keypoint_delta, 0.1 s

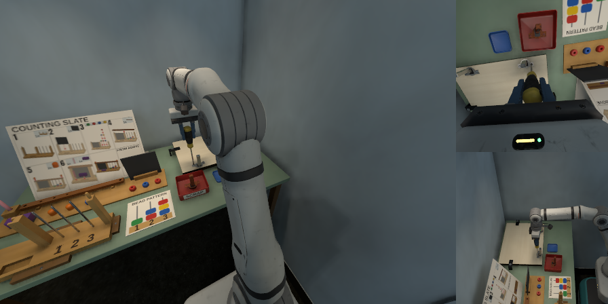R -168 319 570, 0 100 0, -93 0 -38, 31. Base. Camera 515, 0 58 82, 100 0 0

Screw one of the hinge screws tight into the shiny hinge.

R499504501472500479528500523 B500500500
